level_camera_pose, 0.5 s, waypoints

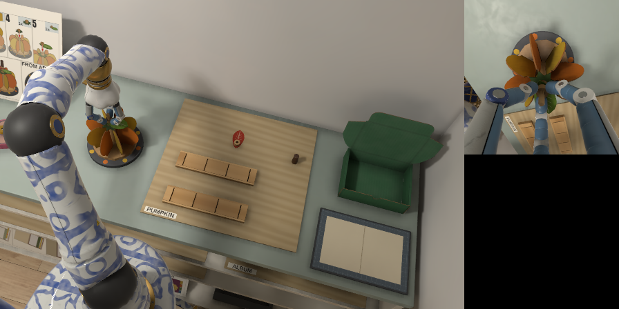R -269 1009 737, -1 100 -1, 86 1 51, 13, tips 0 -15 147, 13 8 147, -13 7 146. Base. Camera 1145, 6 85 53, 100 -7 0
R433752434499600499586501551013t500500500i500500500m500500500 B500500500

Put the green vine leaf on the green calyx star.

R433752434499600499586501551020t500497500i503501500m498501500
